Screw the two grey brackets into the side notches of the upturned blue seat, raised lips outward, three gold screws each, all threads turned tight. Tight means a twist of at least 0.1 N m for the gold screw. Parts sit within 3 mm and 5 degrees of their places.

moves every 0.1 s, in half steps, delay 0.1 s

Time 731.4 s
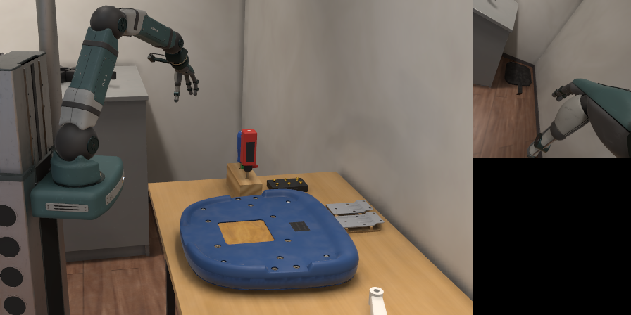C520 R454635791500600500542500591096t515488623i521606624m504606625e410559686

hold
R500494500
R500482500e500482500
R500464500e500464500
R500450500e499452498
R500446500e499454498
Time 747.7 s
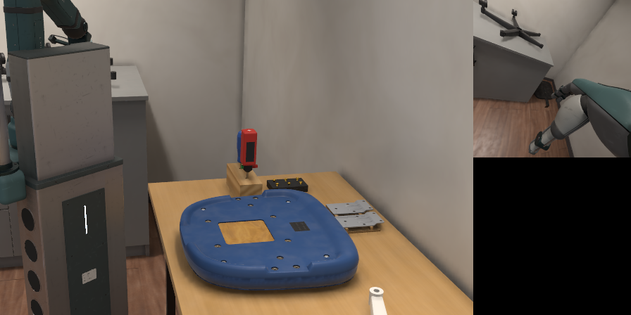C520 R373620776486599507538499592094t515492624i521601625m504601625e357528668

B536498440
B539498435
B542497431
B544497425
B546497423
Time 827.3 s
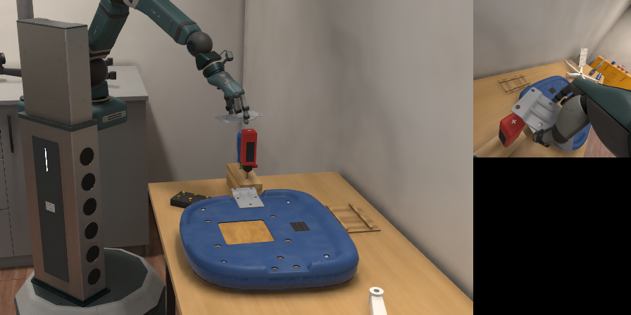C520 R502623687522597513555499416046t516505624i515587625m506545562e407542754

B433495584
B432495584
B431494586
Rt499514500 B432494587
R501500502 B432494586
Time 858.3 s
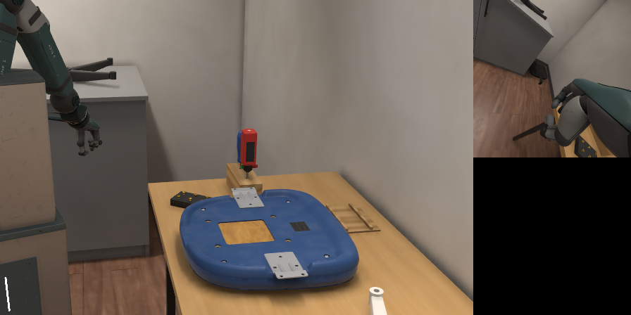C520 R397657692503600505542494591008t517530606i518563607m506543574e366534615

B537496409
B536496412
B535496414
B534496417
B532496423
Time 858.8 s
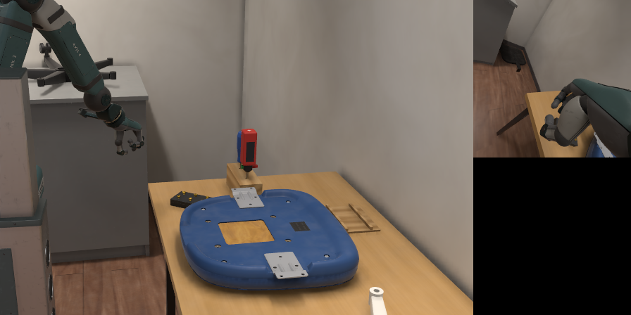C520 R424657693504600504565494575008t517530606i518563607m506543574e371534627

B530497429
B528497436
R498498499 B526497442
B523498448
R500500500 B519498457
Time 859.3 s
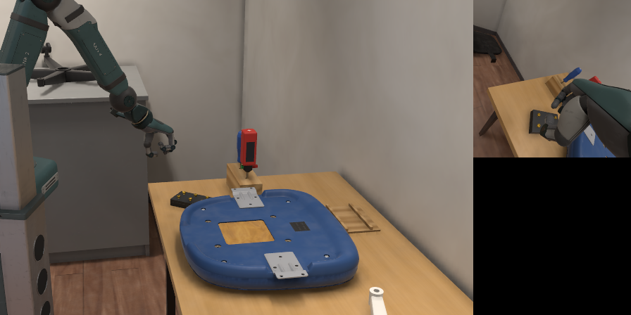C520 R448657687505600503583494556008t517530606i518563607m506543574e381534638

R500500500 B516498463
B512498470
B509499479
B505499488
R498500499
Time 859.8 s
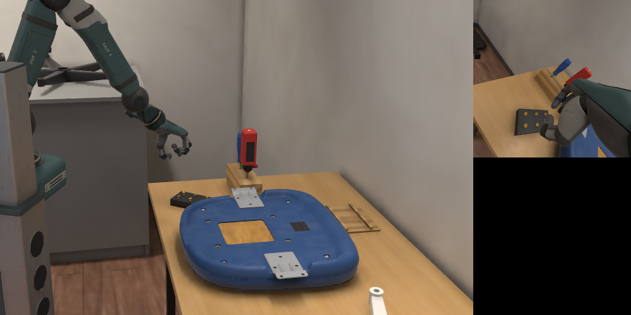C520 R456657684505600502587494548008t517530606i518563607m506543574e385534641

hold
hold
hold
hold
R508540496500502500500 B500500500
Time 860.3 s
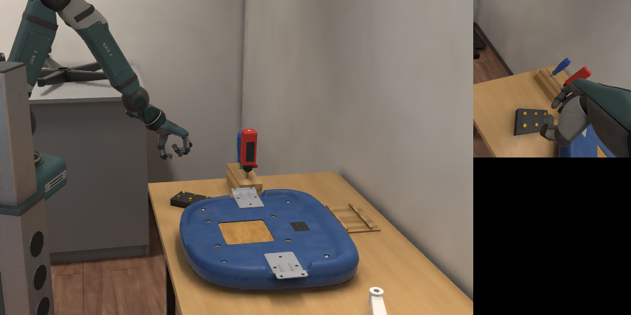C520 R456657684505600503588494548008t517530606i518563607m506543574e385534641

R513582492500504500500
R518600491500504500500
R515590493500504500500
R512570491
R509554493501502498500
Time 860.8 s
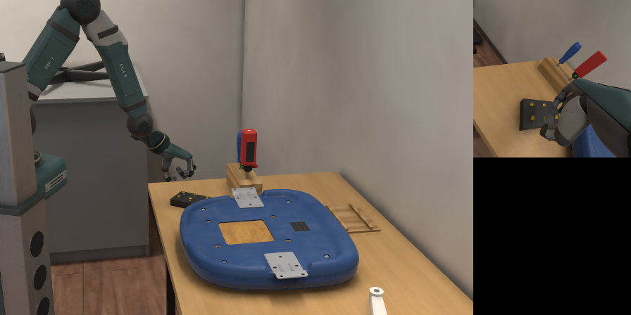C520 R459678682505600502589495545008t517530606i518563608m506543574e403545649

R506528496
R501510498
hold
R500500500
R499502502
R495516509500498500500
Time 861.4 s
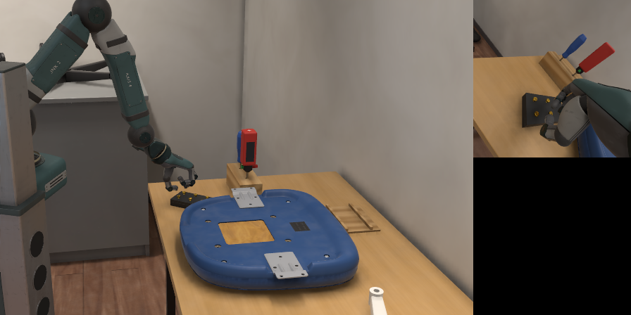C520 R460681681506600503589494545008t517530606i518563608m506543574e407548651

R490528516500496500500
R492530516499496502500
R495522509
R497516503
R499516502
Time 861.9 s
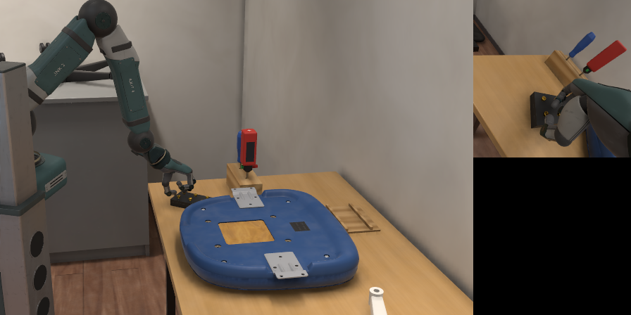C520 R458687684505600503588495547008t517530606i518563608m506543574e410552654

R501516503
R499514502
hold
hold
R500502500t500504501i500495500
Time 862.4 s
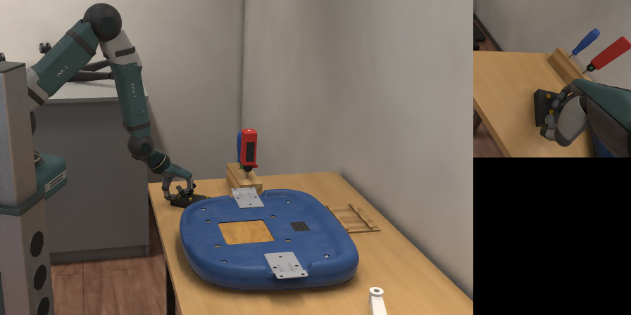C520 R458690684505600503588495547008t517531606i518563608m506543574e412554655

hold
hold
Rt500502500i500495500
hold
Rt500498500i500499500
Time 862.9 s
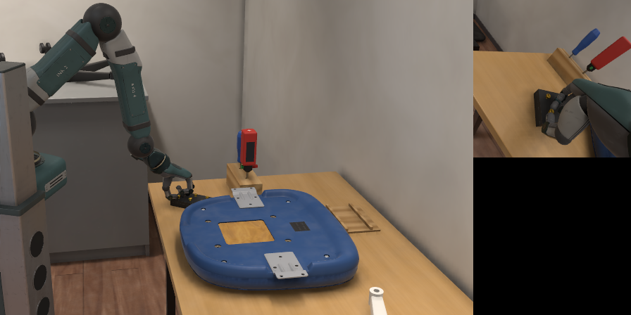C520 R458690684505600503588495547001t517535606i518558608m506543574e412554655

Ri500500499m500500499
R498498499m500500498
R500494500t500501500i500499500m500500497
R500488500i500498500
R500482500
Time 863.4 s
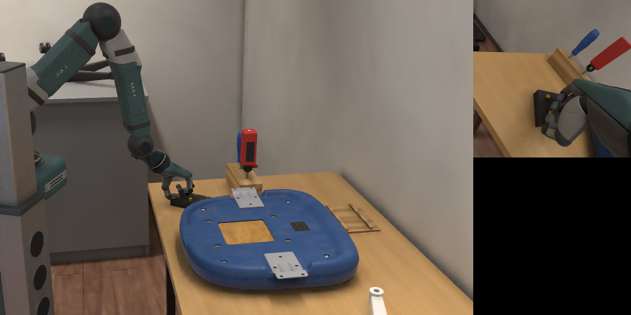C520 R458689684505600503588495547001t517534606i518557608m506543571e411553655

R500474500m500500499
R500470500
R500480500i500498499
hold
hold
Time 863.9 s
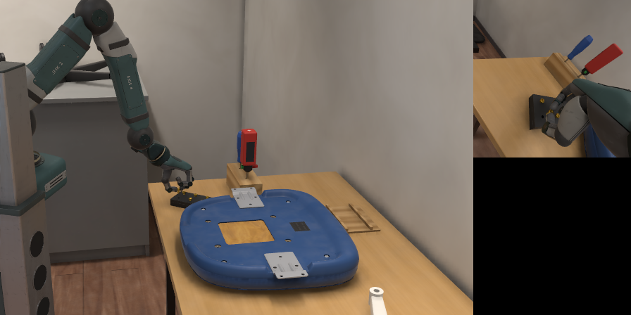C520 R458684684505600503588495547001t517534606i519557608m507543570e408549653

R500500500
R500492500
R503456499
R509418493501502498500
R532412475501508498500
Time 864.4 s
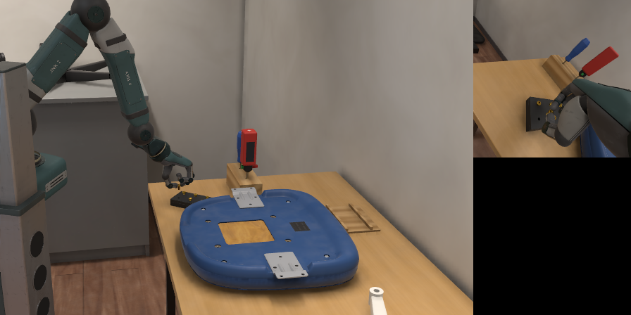C520 R459676684505600503588494546001t517534606i519556608m507543570e402544649

R557434459500516500500
R579466445500520500500
R588488437501520498500
R590498432501520498500
R591500428501520498500
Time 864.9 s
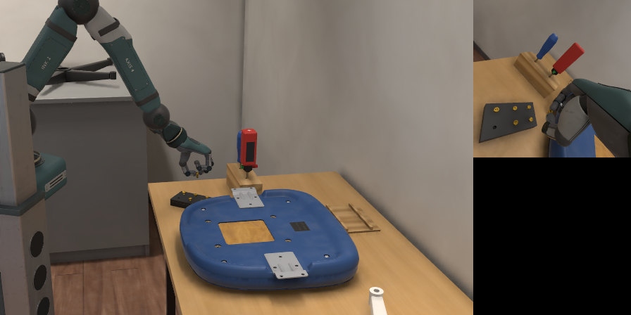C520 R478667671506600502595493532001t517534606i519556608m507543570e403542641

R587500422501520498500
R582500418501520498500
R578500415501520498500
R575500412499520497500
R570500408499518497500
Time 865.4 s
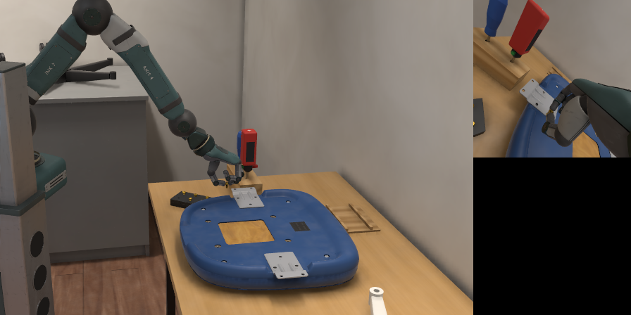C520 R497667653507600502598492516001t517534606i519556608m507543570e410547636

R567500407499518497500
R561500405499518497500
R558500402501518498500
R554498400501518498500
R553498398499518497500
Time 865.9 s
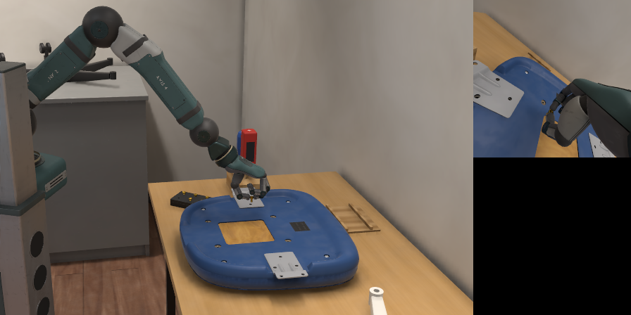C520 R515667627509600500600491498001t517534606i519556608m507543570e419554625

R547500396499518497500
R543500394499518497500
R538500392499518497500
R534500391499518497500
R530500390499516497500
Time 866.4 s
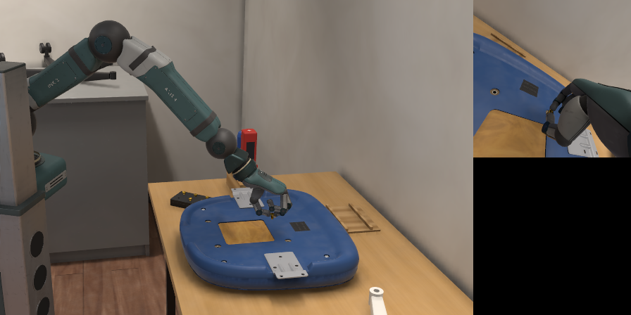C520 R526667601510599499598490482001t517534606i519556608m507543570e425561615

R528500391499516497500
R526500390499516497500
R526500390499516497500
R524506394498514499500
R520516405498512499500
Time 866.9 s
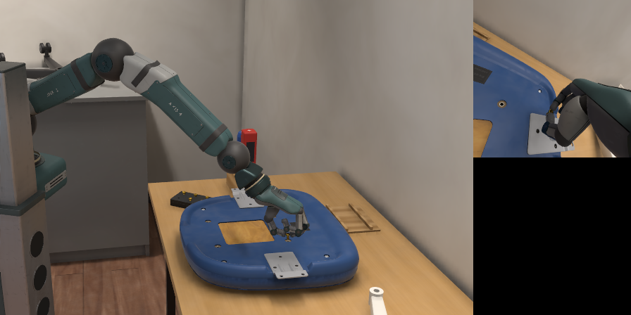C520 R533667573511599497594489469001t517534606i519556608m507543570e428570604

R514534437500508500500
R505544468501504498500
R501532490
hold
hold
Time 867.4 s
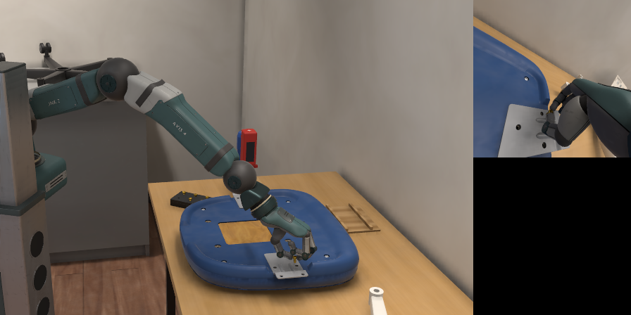C520 R535674565511599496593488465001t517534606i519556608m507543570e431578599

R500498500500500500500
R500500500
hold
R502504505
R506508508500498500500
R506510508
R504510506
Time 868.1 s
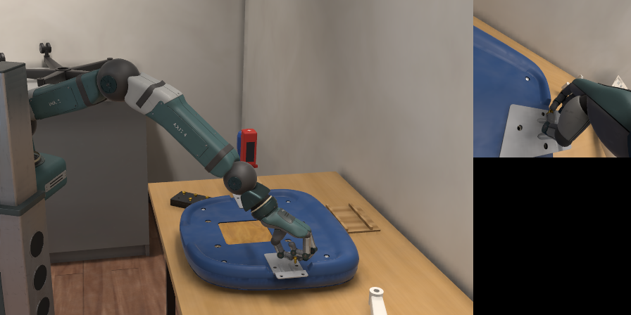C520 R535675565511599496593489466001t517534606i519556608m507543570e432579600

R502510505
R501508503
hold
hold
hold
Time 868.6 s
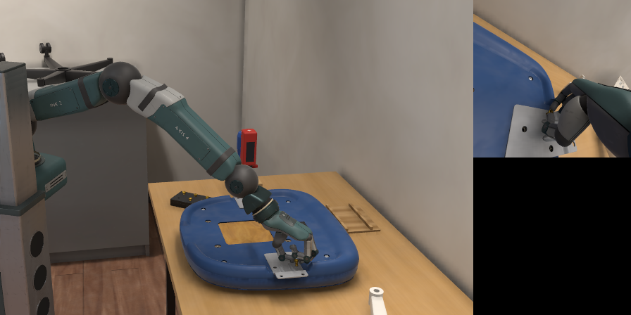C520 R536677566511599496593489466001t517534606i519556608m507543570e432580600

R500504500
R499506502
hold
hold
Ri500499500
Rt500499500i500501500
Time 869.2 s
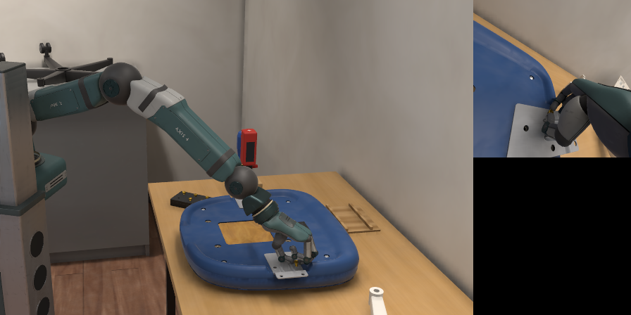C520 R536678566511599496593489466001t517534606i519556608m507543570e432581600

Rt500496500i500503500
hold
Rt500498500
Rt500501500i499503500m500500502
hold
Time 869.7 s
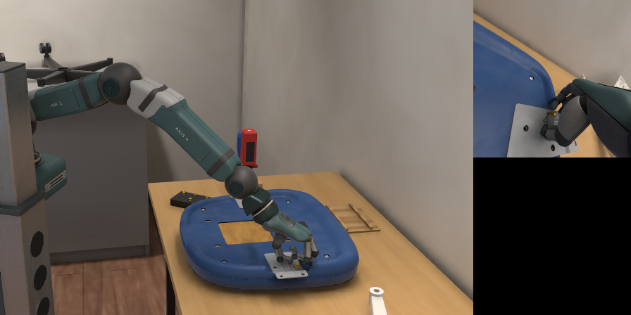C520 R536678566511599496593489466006t517531606i518559608m507543570e432581600

R500498500t500499500i499504500m500500502
R500494500m500500502
R499488497
R496476492
R496468488500502500500
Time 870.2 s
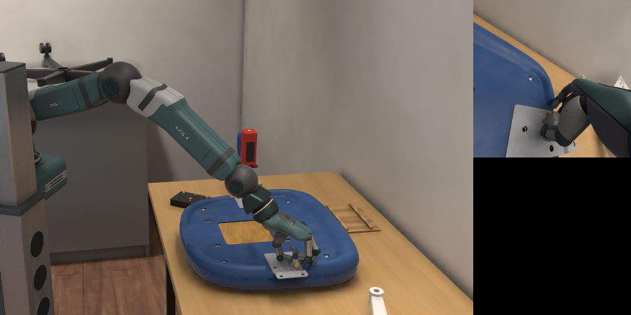C520 R536676566511599496593489466008t517530606i518564608m507543574e432579600

R496476492
hold
hold
hold
R501510496501500504500
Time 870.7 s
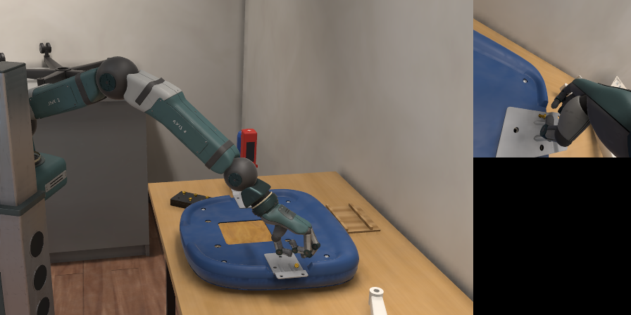C520 R535672565511599496593489465009t517530606i518564608m507543574e431577600

R502518494503500510500
R502520494503500510500
R501514498
R500510500
R500508500
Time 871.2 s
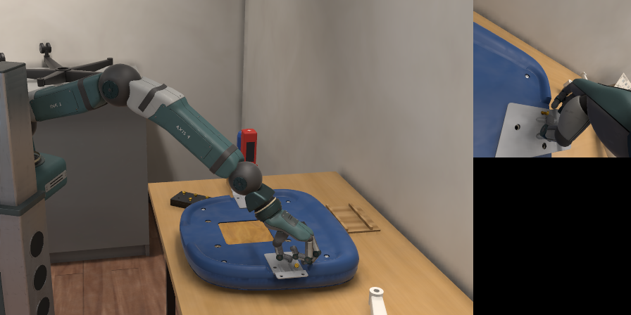C520 R535676564506600498594494465009t517530606i518564608m507543574e432582599

R500510500
R500510500
hold
R500502500
hold
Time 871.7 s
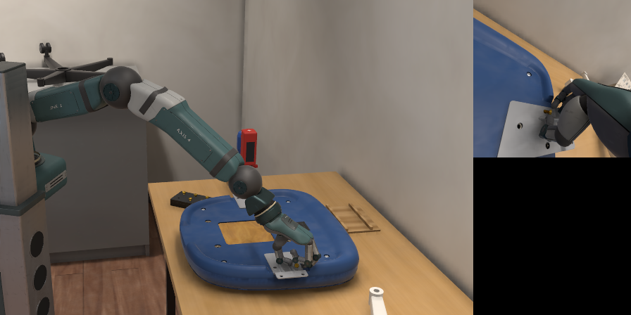C520 R535678564506600498594494465009t517530606i518564608m507543574e433583598

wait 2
R500502500
hold
Rt501505501i501495500
hold
Ri501495500
Rt500502500i500495500
Rt500501500i500495500
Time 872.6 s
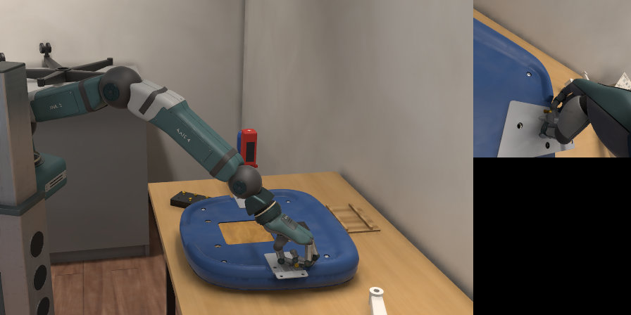C520 R535678564506600498594494465001t518535606i519559608m507543574e433583598

Rt500501500i501495500
Rt500498500i500499499
Rm500500499
Rm500500498
Rt500501500i500498500
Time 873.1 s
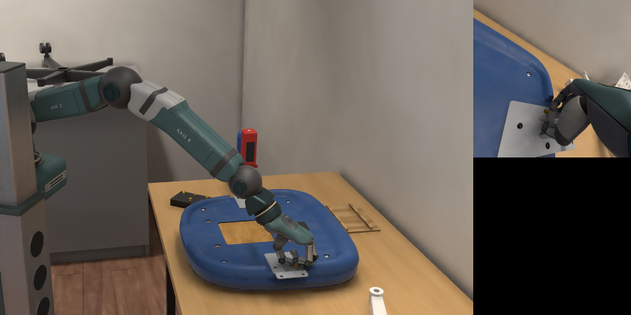C520 R535678564506600498594494465000t518534606i519556608m507543574e433583598

Rm500500498
hold
hold
R500500500m500500499
R500498500
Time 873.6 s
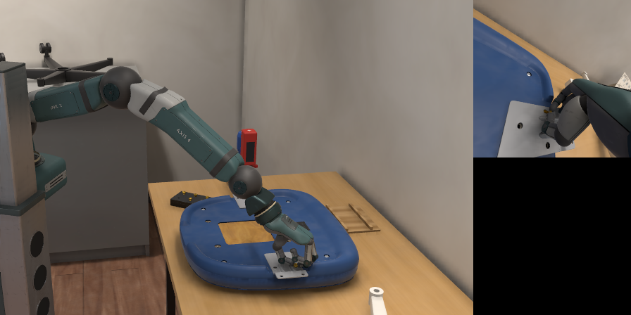C520 R535678564506600498594494465000t518534606i519555608m507543571e433583598

R500496500
R500492500
R500490500
R500488500
R500486500
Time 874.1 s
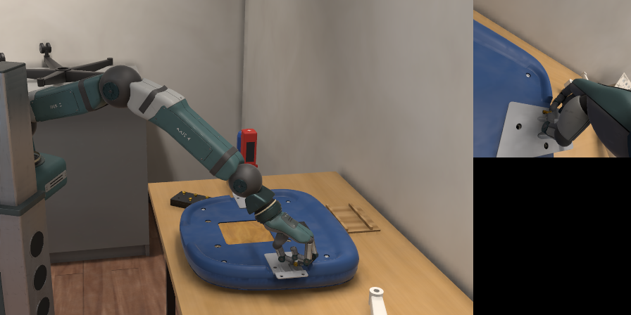C520 R535677564506600498594494465000t518534606i519555608m507543570e433582599

R500484500
R500488500
hold
hold
hold
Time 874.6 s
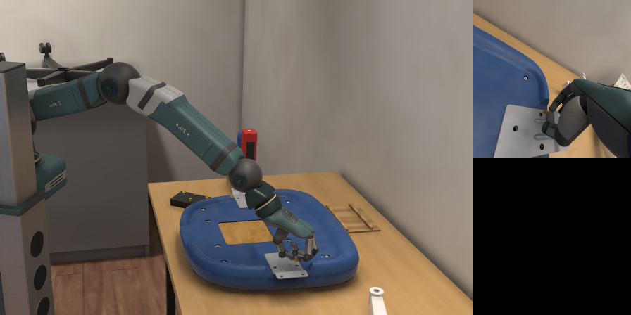C520 R535674564506600498594494465000t518534606i519555608m507543570e432580599

R499498502494492500500
R501498503485484499500
R501496504482480498500
R501498504482480498500
R501496504481480500500
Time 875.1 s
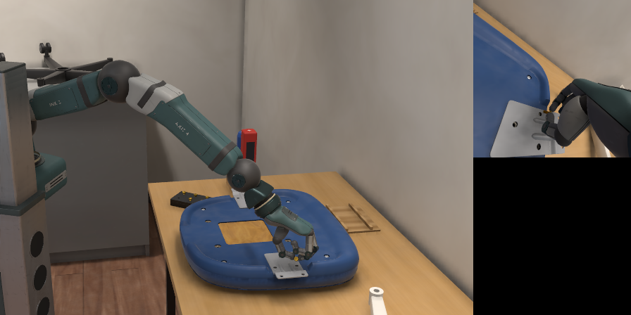C520 R536674564508599487597490478000t518534606i519555608m507543570e432579600

R501496504481480500500
R501496504482482498500
R501498504482482498500
R501498504481482500500
R499498504479482499500
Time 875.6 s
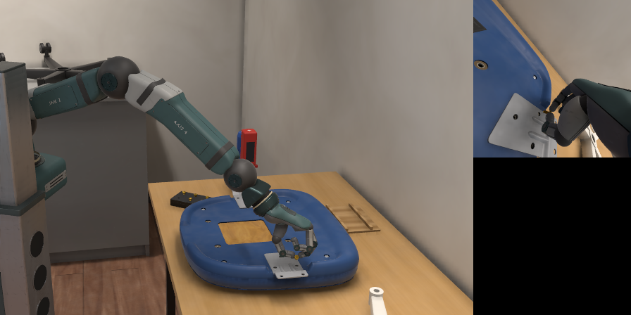C520 R536673565512595472599487496000t518534606i519555608m507543570e431577601

R499498504479482499500
R501498504479482499500
R501498504479482499500
R501498504479482499500
R499498504479482499500
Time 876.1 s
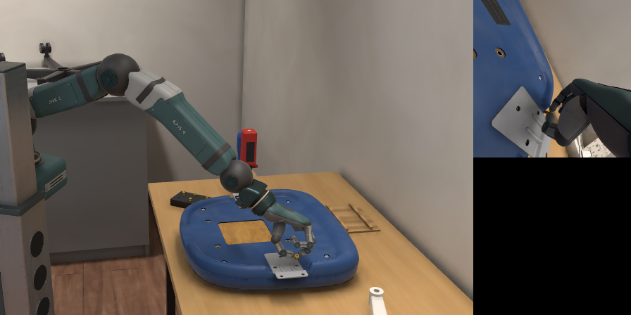C520 R536672565518589458598487515000t518534606i519555608m507543570e431576602

R501498504479484499500
R501498504479484499500
R501498504479484499500
R499498504477484498500
R499500504477484498500
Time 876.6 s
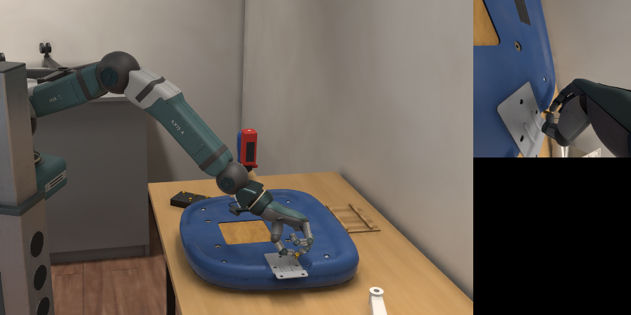C520 R536671565527579445594490532000t518534606i519555608m507543570e431575603

R499500504477484498500
R499500504479486499500
R499502502484490498500
R500504500489494500500
R500508500494496500500
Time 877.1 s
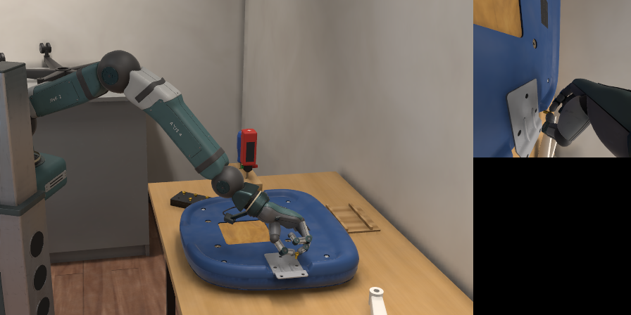C520 R537671566534569436590496543000t518534606i519555608m507543570e431575604

R500512500
R499514502
R500512500
R500506500
hold
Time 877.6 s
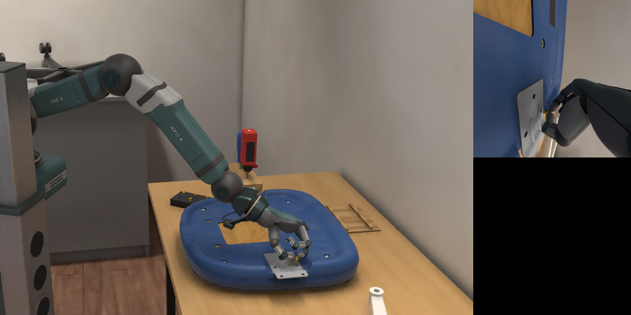C520 R537674566534568435590496544000t518534606i519555608m507543570e432577604

hold
R500502500
hold
R503502499
R501504498
R500506500
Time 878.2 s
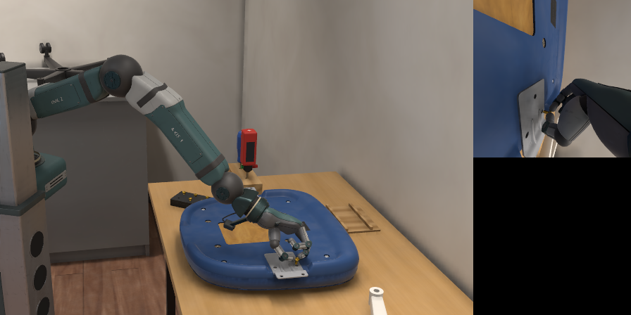C520 R537675566534568435590496544000t518534606i519555608m507543570e432577604

hold
hold
R500500500
hold
hold
R500502500
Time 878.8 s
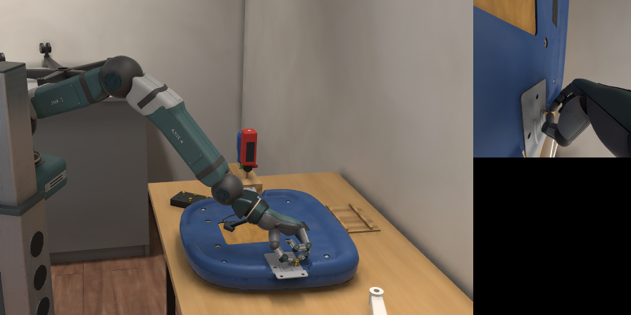C520 R537675566534568435590496544000t518534606i519555608m507543570e432578604

hold
R500504500
hold
R500504500
hold
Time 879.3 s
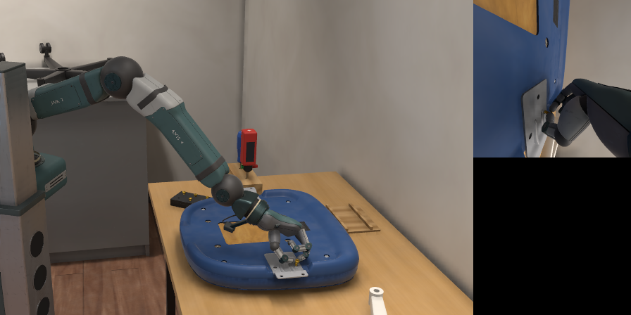C520 R537676566534568435590496544000t518534606i519555609m507543570e433578604

hold
hold
hold
R500498500
hold
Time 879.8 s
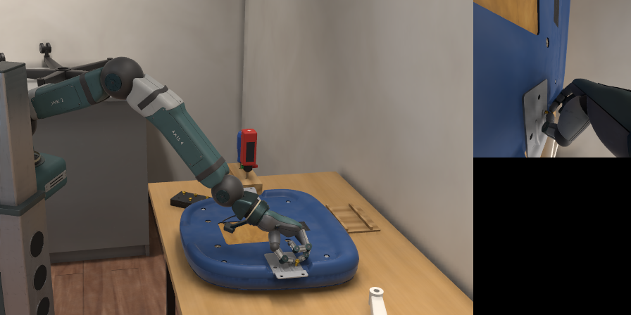C520 R537676566534568435590496544000t518534606i519555609m507543570e433578604

R501496498
R501498496
hold
R500502500
R500502500
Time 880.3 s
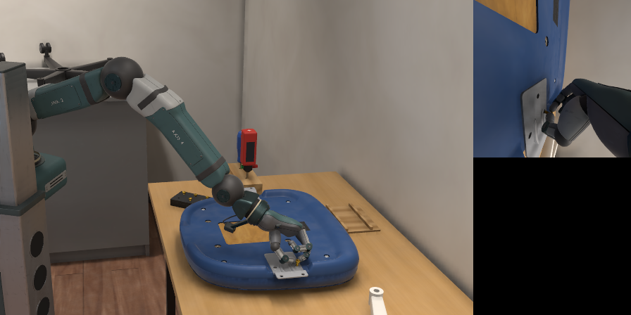C520 R537676565534568435590496544000t518534606i519555609m507543570e433578603

R500502500
R500502500
hold
hold
hold
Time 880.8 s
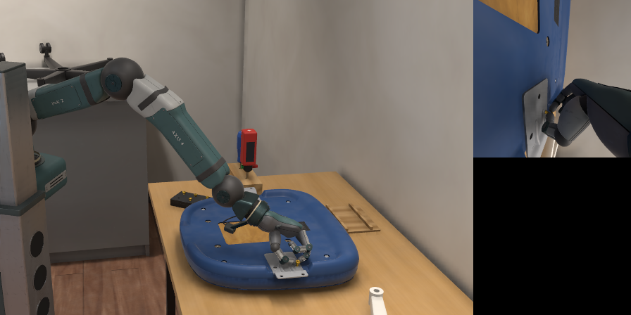C520 R537676565534568435590496544000t518534606i519555609m507543570e433579603

hold
R500502500
R499502502
hold
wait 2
R497502501
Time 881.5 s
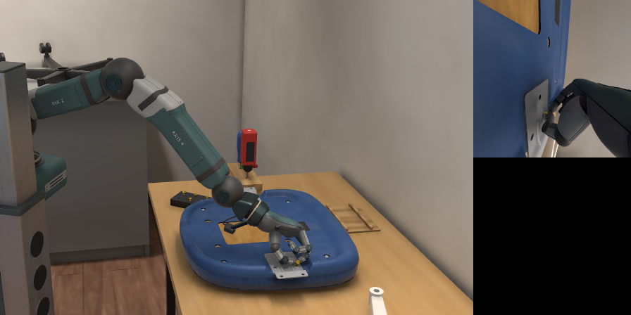C520 R537677566534568435590496544000t518534606i519555609m507543570e433579603

hold
hold
R499500502
hold
R499500502
